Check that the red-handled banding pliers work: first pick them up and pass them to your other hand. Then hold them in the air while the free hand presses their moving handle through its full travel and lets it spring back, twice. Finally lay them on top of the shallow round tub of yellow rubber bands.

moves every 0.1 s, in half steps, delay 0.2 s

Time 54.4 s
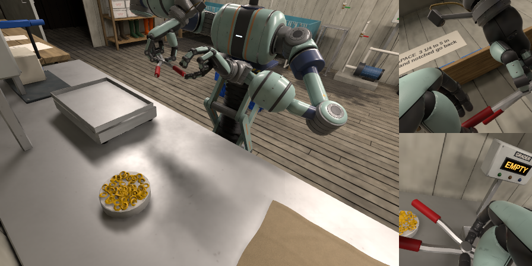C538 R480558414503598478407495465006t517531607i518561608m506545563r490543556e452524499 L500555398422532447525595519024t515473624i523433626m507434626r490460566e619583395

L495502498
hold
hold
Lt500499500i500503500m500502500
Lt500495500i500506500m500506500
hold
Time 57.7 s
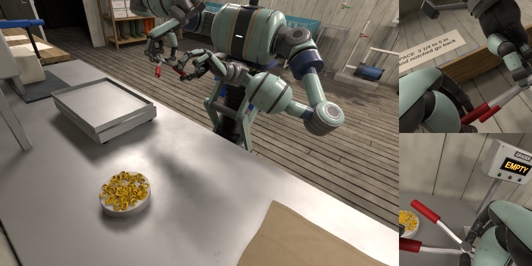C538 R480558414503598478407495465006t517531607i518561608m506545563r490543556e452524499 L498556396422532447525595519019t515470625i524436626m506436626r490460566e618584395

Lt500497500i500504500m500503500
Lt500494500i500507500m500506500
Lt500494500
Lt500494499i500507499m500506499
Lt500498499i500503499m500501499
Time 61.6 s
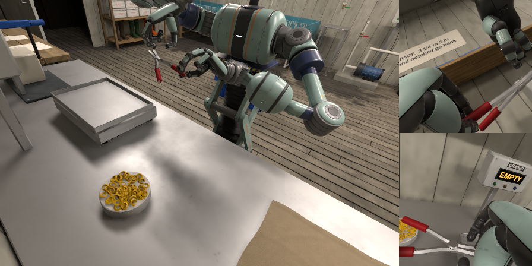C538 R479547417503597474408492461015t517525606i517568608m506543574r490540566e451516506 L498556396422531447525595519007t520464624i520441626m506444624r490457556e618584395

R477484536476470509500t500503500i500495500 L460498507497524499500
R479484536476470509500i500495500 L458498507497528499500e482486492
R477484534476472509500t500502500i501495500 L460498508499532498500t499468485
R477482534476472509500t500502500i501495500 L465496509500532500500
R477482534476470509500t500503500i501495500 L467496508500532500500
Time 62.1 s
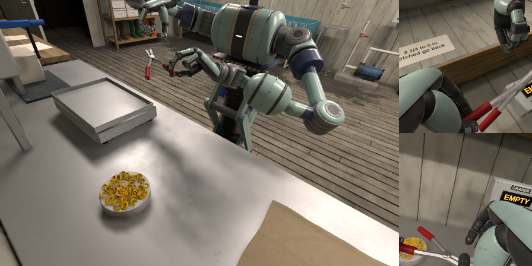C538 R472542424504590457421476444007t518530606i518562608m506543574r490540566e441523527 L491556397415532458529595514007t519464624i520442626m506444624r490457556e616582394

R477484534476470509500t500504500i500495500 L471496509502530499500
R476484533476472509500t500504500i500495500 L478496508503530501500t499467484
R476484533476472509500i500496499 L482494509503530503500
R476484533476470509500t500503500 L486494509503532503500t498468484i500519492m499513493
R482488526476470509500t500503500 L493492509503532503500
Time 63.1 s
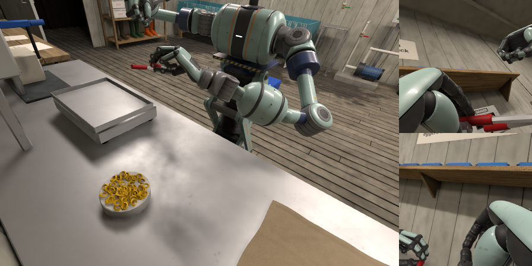C538 R461535437521566428464437432000t518539607i519552608m506543574r490540566e438542567 L478555402406531512531595499007t510464623i523445625m508439626r490457556e609588397

R523520483476470509500m500500497r500500497 L520490503505530507500t516470486i499508497m494523487
R523518483475470507500m500500497r500500497 L525488504504530509500t517469486i499506497m497523487
R521520482473472508500m500500497r500500497e490486450 L529486502504530509500
R521520482474472510500m500500497r500501498e489494438 L532488499504528509500t506473487i499508497
R523522481476470509500r500501498e489500431 L531490497504526509500t502479489i497515494m500506498
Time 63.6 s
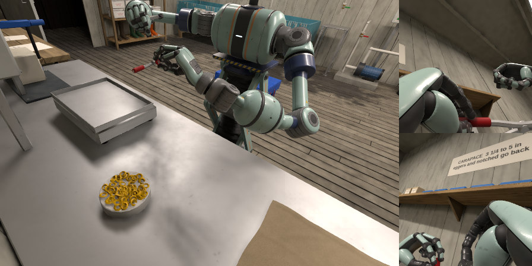C538 R467540432538550423490419442000t517540606i520551608m506543571r490540563e438544564 L482553404412524542524597495001t514460623i523449624m504440626r490457556e603593400

R523518481476470509500e491500424 L525492497503520507500m500500502
R522520483476472509500i500498499 L515496501502512506500t498511505i499501500m501489508r500503510
R522520483476472509500 L508496504501506502500t499508506i500504501m501493508
R518516485479474508500 Lt500501501i499505498m501493505r500502508
R514510491487482505500 L503498503t501485493i497514494m500503499r500500499
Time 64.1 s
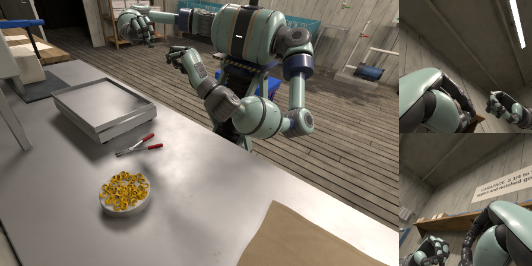C538 R472545426555537425511408463000t517540606i520551608m506543569r490541561e436544552 L489551403421516559515599494000t516450620i524445625m505457618r490458557e600594401

Ri500499499 Lt500485493i496513494m500504498
R503498503 Lt499494498i497509497m500500501
Lt498504501i499504499m500495503r500500497
R504498505500500500500t500502499 L504498505t498505501i500503500m500496503
Lt497514503i500491502m499498500
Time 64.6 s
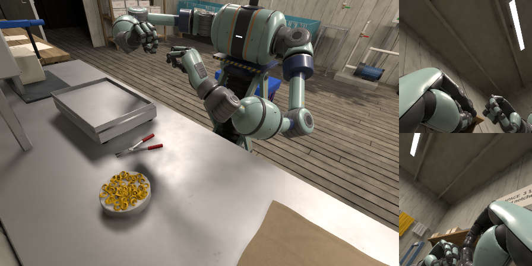C538 R475548424563532429518405474000t517540606i519551608m507543569r490541561e435546544 L489550403422516560515599493000t517450622i525446626m506456621r490459562e600594401

Lt497530505i498472503m499506482r500500501
Lt496543504i493455499m499505464r500500504
Lt497545500i494461497m500500459r500500505
Lt501535496i495476495m501496474r500500505
Li495489496
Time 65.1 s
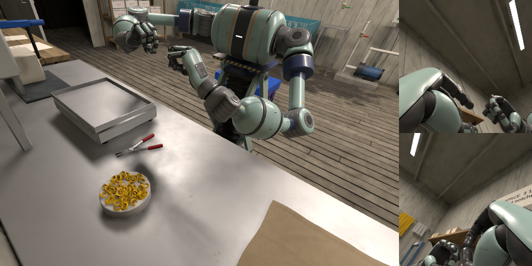C538 R475548424563532429518405474000t517540606i519551608m507543569r490541561e435546544 L489551404421516560515599493022t514477627i523420629m505462603r490460561e600594401

Lt501510497m501498496
Rt501501499
Lt500501500m501499497
Rt501498503i499504506m500500504
Rt500485513i497520516m499502522r500500501
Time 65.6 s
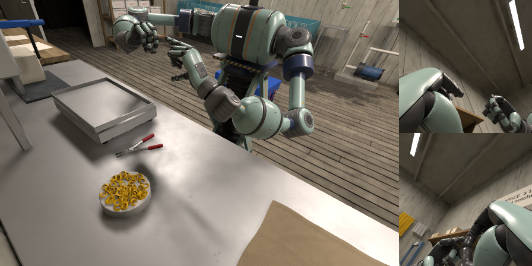C538 R475548424563532429518405474000t517540606i519551608m507543569r490541561e435546544 L489551404421516560515599493070t515512623i516398625m506457576r490460566e600594401

Rt498465519i499539519m498520546r500499503
Rt498456514i504543511m498548551r500499504
Rt498463504i504532500m500559534r500499504
Rt499481498i506518496m502544512r500500503
Rt499491497m502521500
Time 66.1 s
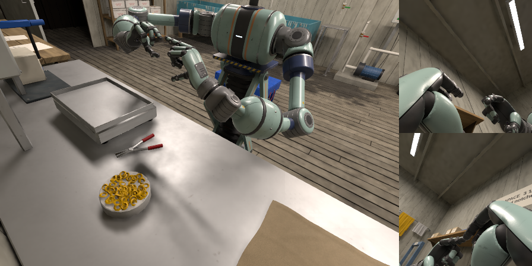C538 R475548424563532429518405474050t516508625i518588628m504560614r490540563e435546544 L489550404421516560515599493070t515512623i515398625m507456574r490460566e600594401

Rt499496499m501508499
hold
R501500502501500497500t500505501i500498500m500497500 Lt500493501i499503500
R498504505506502493500t500509502i500499500m500498500 Lt500490501i499506500
R495508508512504487500t500514503i500497501m500495501r500500498 Lt500487501i500509500
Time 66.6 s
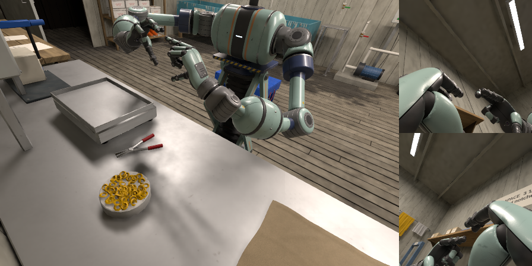C538 R475548424563532429518405474096t515487623i523604625m506606625r490540566e435546544 L489550404421516560515599493070t515512623i515398625m507456574r490460566e600594401

R490514512518506480500t500501500i501502499m500498500r499500500 Lt500490499i500508499
R487518511522508474500t500501500i501504499r499500500 Lt500490494i500508494
R485518512524508472500t500495499i500503499r500500501 Lt500489487i500509490
R488518513524506474500i500501499 Lt501489484i501509485
R488520513524506474500m500499500 Lt501491487i501509487
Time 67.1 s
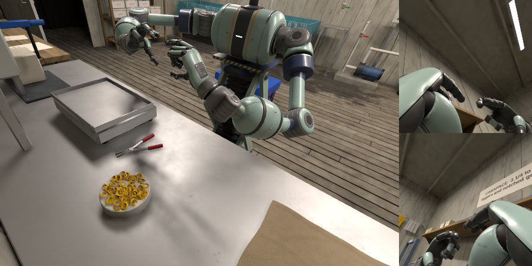C538 R472551425565532431504408461089t515496625i524599626m506601625r489540566e435547548 L489550404422516560515599493047t515496623i515411624m507456574r490460566e600594401

R487518511524508474500 Li501509492
R485520512524508474500 Lt500496498i500504497
R486518514524508474500 Lt500496500i500503500
R488518513524508472500 Lt500499500i500501500
R488518513522508473500 Lt500494499i501506498m500500499r500500498
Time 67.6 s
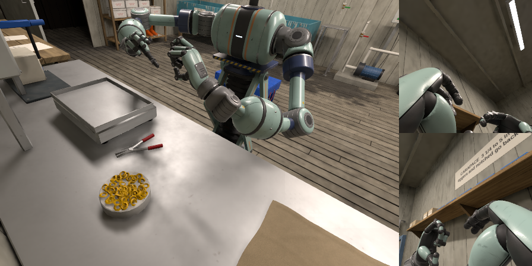C538 R468556428568530433479421442092t515493624i523600625m506600625r490540566e436549555 L489550404422516560515599493027t516482606i516425608m507456574r490460566e600594401

R487520511522508474500 Lt500499500i500502500m499500500r500501500
R487520511524508474500 Li500502500
R488518513524506474500 Lt501495499i501505499m500500499r500500499
R488518513524506474500e497484493 Lt501500500i500500501m500500501r500499500
R488518513524508474500e497486493 Lt501500500i500499500
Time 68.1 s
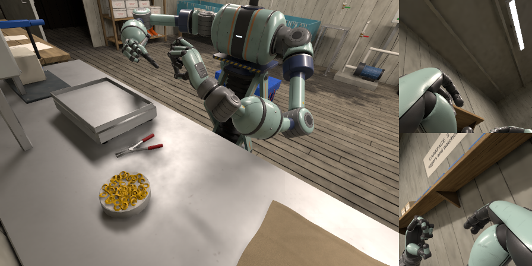C538 R464562431570527435457444430092t515493624i524600625m506600625r490540566e437549561 L489550404422516560515599493021t516479606i517429607m506456574r490460566e600594401

R488520513524508474500e496488491 Lm500500501r500500501
R490522512524508474500e498486488 Lt500501500e480494499
R489518511522508474500
R490520512524508474500
R490516512522506474500
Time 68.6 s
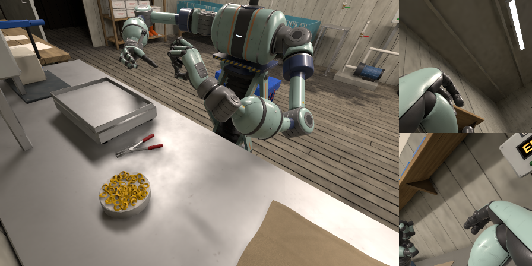C538 R460567434573524436441473424092t515493624i524600625m506600625r490540566e438546565 L489550404422516560515599493020t517478606i517429607m506456574r490460566e600594401

R493514509518504480500
R496510506512504487500
hold
hold
hold
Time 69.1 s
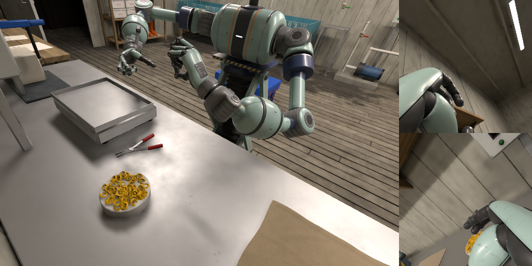C538 R457571436574521436434499425092t515493624i524600625m506600625r490540566e438541567 L489550404422516560515599493020t517478606i517429607m506456574r490460566e600594401

hold
hold
hold
hold
R507500502
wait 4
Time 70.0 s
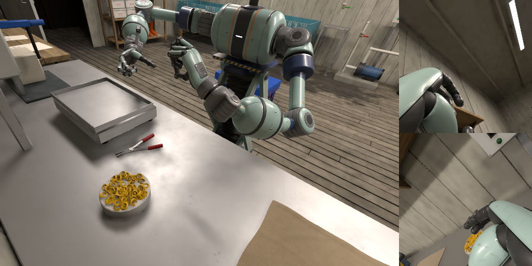C538 R457572436573521435434500425092t515493624i524600625m506600625r490540566e438541567 L489551404421516560515599493020t517478606i517429607m506456574r490460566e600594401

L499496503
L496492501501498504500
L493488498503494507500e473496502
L489486498504492509500e473494502
L483482496504490509500e470492500
L478480493506488511500e467494502
L473478491507484512500e465494503
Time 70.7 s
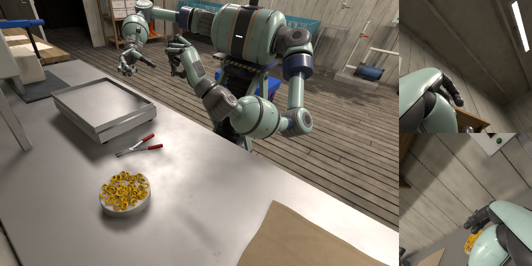C538 R457572436573521435434500425092t515493624i524600625m506600625r490540566e438541567 L486548403418511557510599496020t517478606i517429607m506456574r490460566e599594401

L468476489509482512500e461492504
L465478485509480512500e458490503
L460480485510476509500e456490503
L455486483508474505500e457490505
L451490482509472501500e455486504
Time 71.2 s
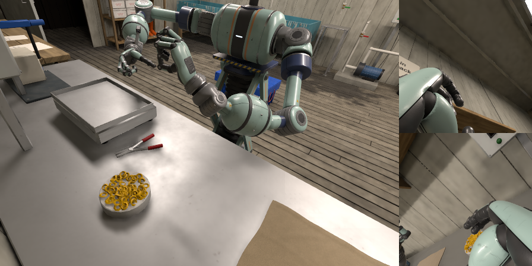C538 R457572436573521435434500425092t515493624i524600625m506600625r490540566e438541567 L477542398410498544500600504020t517478606i517429607m506456574r490460566e594593401

L446498482508472499500e453486507
L441506486508472493500e452486507
L436516488506472487500e452484507
L434524495504474482500e452480507
L435536503502476476500e452480509
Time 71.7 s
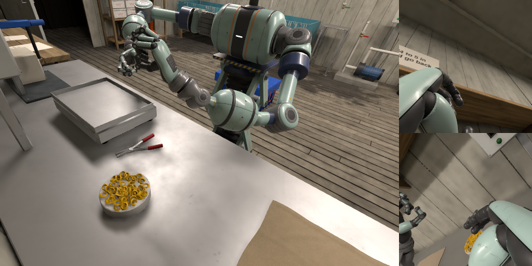C538 R457572436573521435434500425092t515493624i524600625m506600625r490540566e438541567 L462542392402498520501599511020t517478606i517429607m506456574r490460566e586591403

L434542512498478471500e452478509
L436554524494484466500e453476507
L439560536490490463500e453472507
L445564548487496460500
L453570558482502458500
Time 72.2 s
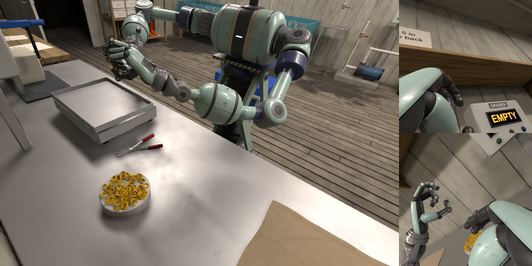C538 R457572436573521435434500425092t515493624i524600625m506600625r490540566e438542567 L444555394403524502524597511020t517478606i517429607m506456574r490460566e576589405

L468574552474506454500e469454492
L488574530467508452500e479450484
L504578511462510450500e488446479
L520574497458512452500e493444475
L531566491460516455500e494446479
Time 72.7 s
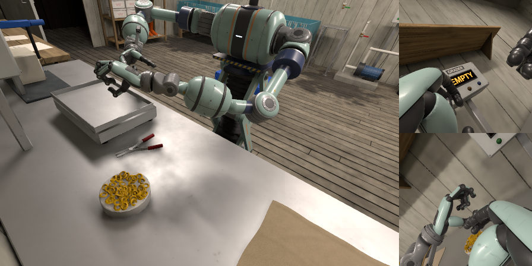C538 R457572436573521435434500425092t515493624i524600625m506600625r490540566e438541567 L434574402417556496556582493020t517478606i517429607m506456574r490460566e569585407

L539560490460520457500e494450483
L543552490464524460500
L546544491469526463500
L547538493473526467500
L545530494476526470500e485474501
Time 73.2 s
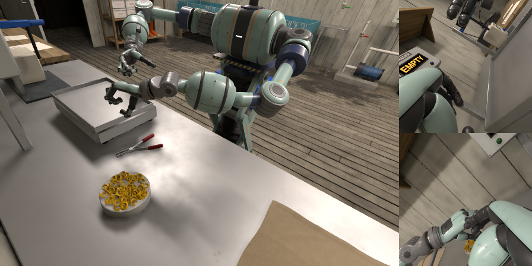C538 R457572436573521435434500425092t515493624i524600625m506600625r490540566e438541567 L444595397446582480579542455020t517478606i517429607m506456574r490460566e571572400

L545524494479526474500e484474502
L541514495482526479500e486478503
L538514499485526482500e481484505
L535508497490522485500e481490507
L531504497491518486500e479490508
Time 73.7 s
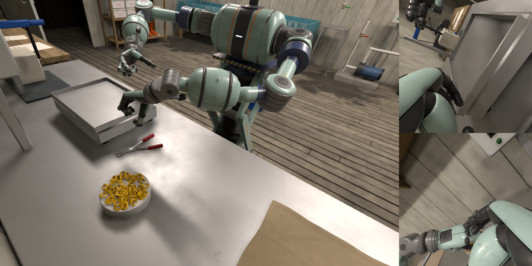C538 R457572436573521435434500425092t515493624i524600625m506600625r490540566e438541567 L455602394460588474571512431020t517478606i517429607m506456574r490460566e572565397

L525502499492516490500e482492509
L520502501495512493500e478498510
L513500501498508494500e477500513
L510498503e476500511
hold
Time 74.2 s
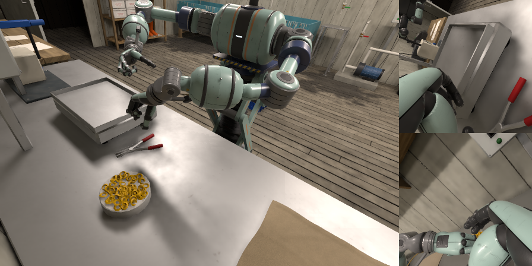C538 R457572436573521435434500425092t515493624i524600625m506600625r490540566e438541567 L461604393464590474561501420020t517478606i517429607m506456574r490460566e573562396

hold
hold
L496512501
L489530498
L482548496
L476558494
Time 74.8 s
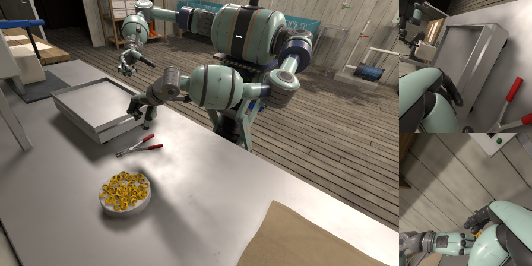C538 R457572436573521435434500425092t515493624i524600625m506600625r490540566e438542567 L461605393465590474560500420020t517478606i517429607m506456574r490460566e572561396

L479552495
L486536497
L496516501
hold
hold
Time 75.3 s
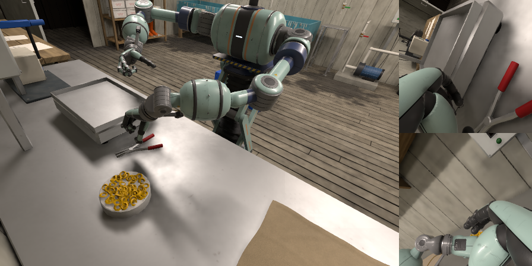C538 R457572436573521435434500425092t515493624i524600625m506600625r490540566e438542567 L455618391465590475560500420020t517478606i517429607m506456574r490460566e565568402

hold
hold
hold
L505496502
L504496500
hold
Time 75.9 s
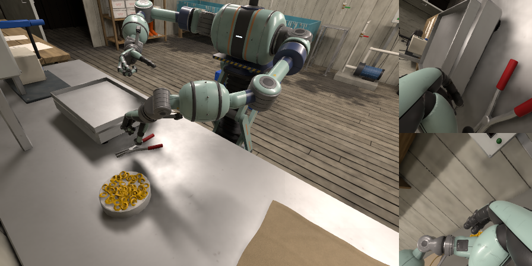C538 R457572436573521435434500425092t515493624i524600625m506600625r490540566e438542567 L455619391465590474560500420020t517478606i517429607m506456574r490460566e564568403

hold
hold
L502506506
L501520508
L500536511
L500544511
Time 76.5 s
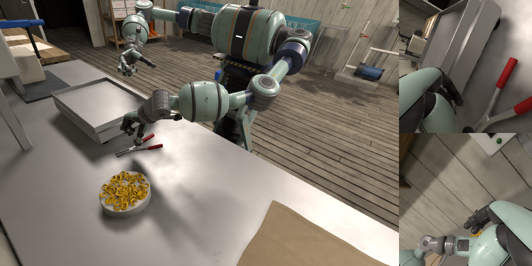C538 R457572436573521435434500425092t515493624i524600625m506600625r490540566e438542567 L454621391465590474560500420020t517478606i517429607m506456574r490460566e564569403

L497540510
L498530505
L499520503
L503516501
L503510501
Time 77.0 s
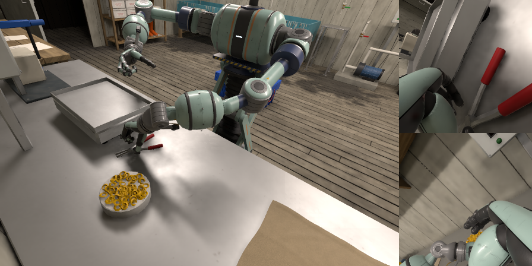C538 R457572436573521435434500425092t515493624i524600625m506600625r490540566e438542567 L452631391465590474560500420020t517478606i517429607m506456574r490460566e560574408

L503506503
hold
hold
Li500499501
hold
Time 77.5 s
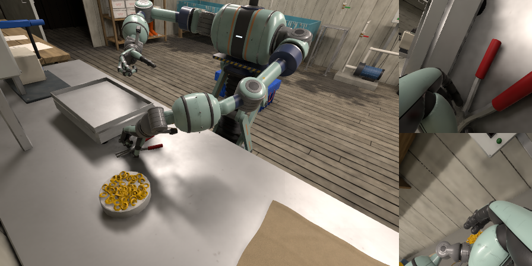C538 R457572436573521435434500425092t515493624i524600625m506600625r490540566e438542567 L451634391465590474560500420020t517478606i517429607m506456574r490460566e557575411

Lt500499500i500501501
Lt500495500i500504500
L508496505i500505500e470486522
Li500505500
Lt500498500i500504500
Lt500498500i500504500
Li500504500
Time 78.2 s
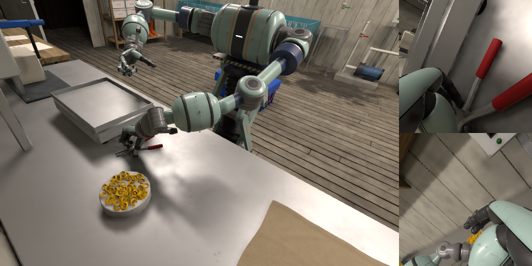C538 R457572436573521435434500425092t515493624i524600625m506600625r490540566e438541567 L451634391465590474560500420013t517473606i517434607m506456574r490460566e556573411

Lt500497500i500504501
Lt500497500i500504501
Lt500499500i500501500
Lt501495497i501505497m500500498r500500498
L510498505t502491495i502509495m500500497r500500497
Lt502490495i502510495m500500497
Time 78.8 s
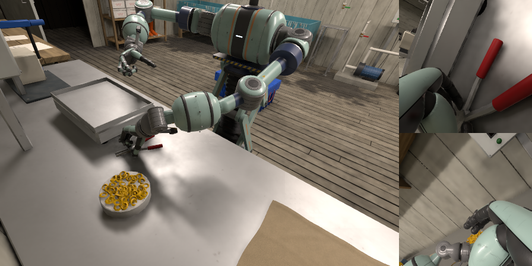C538 R457572437573521435434500425092t515493624i524600625m506600625r490540566e438541567 L451634391465590474560500420009t517471607i518437608m506456574r490460566e556573411

Lt501490496i502511496m500500497r500500497
L512494508m500500497r500500497
L518494513502500495500m500500497
L526496518507500489500m500500497r500500497
L533494526511500483500
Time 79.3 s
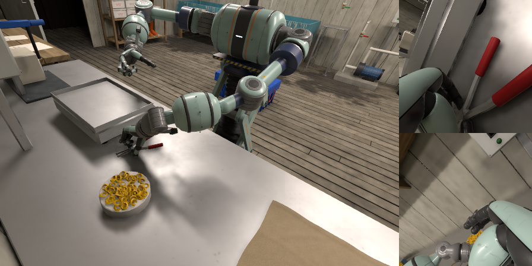C538 R457572436573521435434500425092t515493624i524600625m506600625r490540566e438541567 L452634391465590475560500420007t518469606i518438607m506456569r490460561e557573410

L542494531516500479500m500500497r500499497
L544492533517500477500
L544492533517500477500t500494498i501508497m500500497r500499498
L545490534517500477500t500498499i501505498r500499498
L544490533517500477500m500499498
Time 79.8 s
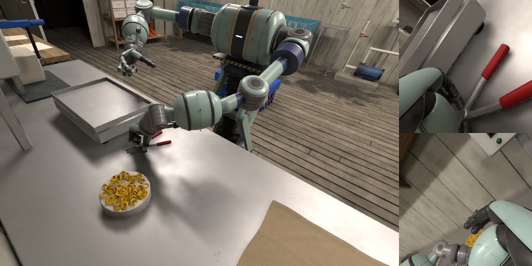C538 R457572436573521435434500425092t515493624i524600625m506600625r490540566e438541567 L459634396480597485560500420006t518468606i518438607m506456565r490459558e558572409

L541488530514500480500r500499499
L534486528511500485500m500499499
L526480518507500491500
L519474510t500496498i501506497
L515470507t500495497i501507496
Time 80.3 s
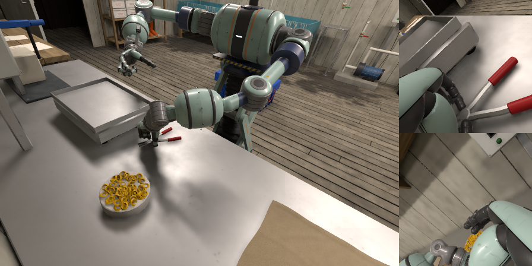C538 R457572436573521435434500425092t515493624i524600625m506600625r490540566e438541567 L469633404499600499559500420007t518469606i518438608m506455563r490457556e560572407

L514470508t500493497i501508496e486484503
L513470506t500492496i501509495
L513470506t501491495i502510494
L513476506t501490495i502511494
L508482505501500497500
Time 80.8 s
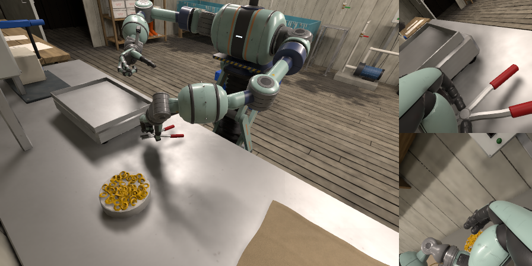C538 R457572436573521435434500425092t515493624i524600625m506600625r490540566e438542567 L472626405500600500559500420007t517469607i518438607m506455563r490457556e563568403

L506490504
L504494505500500500500
hold
hold
L510490498500492500500
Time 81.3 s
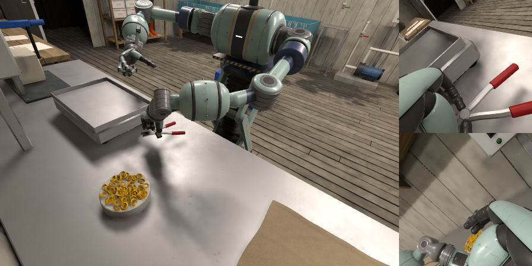C538 R457572436573521435434500425092t515493624i524600625m506600625r490540566e438542567 L473623405500600500559500420007t517469607i518439607m506455563r490457556e565567402

L518482496502484499500
L524474491502476499500
L530468489504470499500
L532464488504466500500
L532464488504466500500e535486480
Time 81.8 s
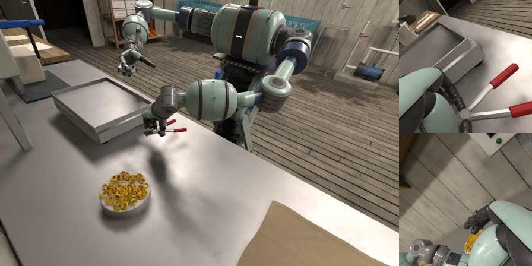C538 R457572436573521435434500425092t515493624i524600625m506600625r490540566e438542567 L476620403500600501570501428007t517469607i518439607m506455563r490457556e570567399

L533464490504466499500e536482482
L533466490504466499500e535484485
L532472488504466500500
L531474486504466500500
L532476488504466499500
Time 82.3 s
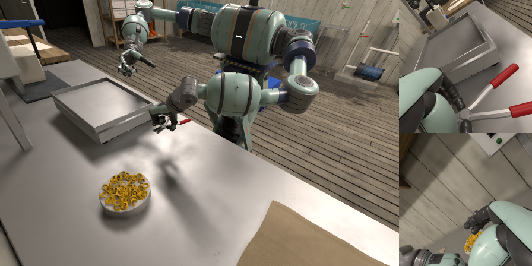C538 R457572436573521435434500425092t515493624i524600625m506600625r490540566e438542567 L484611400500600505588503453007t517469607i518439607m506455563r490457556e586562391

L533478490504466499500
L532478488504466499500
L532478488506466498500
L532478488506466498500
L532480488504466500500e522482496
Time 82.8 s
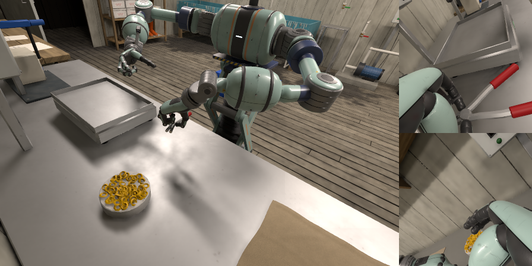C538 R457572436573521435434500425092t515493624i524600625m506600625r490540566e438542567 L491605396498600508599503484007t517469607i518439607m506455563r490457556e599558388

L532478488504466500500e520482497
L533476490504466499500e516488498
L531478491504466499500
R506500500 L530478489504466499500
R516508492 L532480488504466499500
